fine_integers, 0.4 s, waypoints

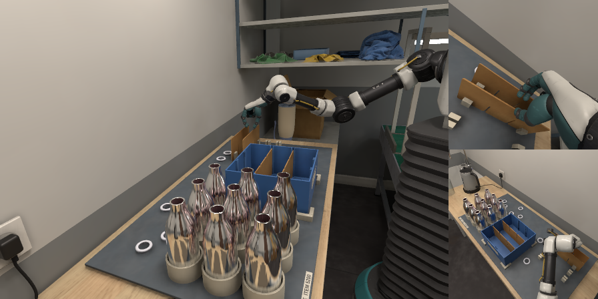R 538 -620 1056, 8 -9 -99, 62 -78 12, 22, tips 15 29 125, 24 65 126, 6 66 125, -10 40 66, -22 39 60. Base. Camera 1222 406 1409, -43 -83 -36, -88 48 -5
53823,-61982,105617,28609,10012,643,2165,1463,2855,12461,2363,6488,12579,612,6552,12507,-998,4024,6582,-2155,3900,5970,0,0,0

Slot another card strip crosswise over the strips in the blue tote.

53816,-61627,101419,28651,9929,623,2190,1459,2840,12463,2369,6507,12584,610,6570,12514,-1034,4033,6588,-2108,3896,5927,-13,-3,-3
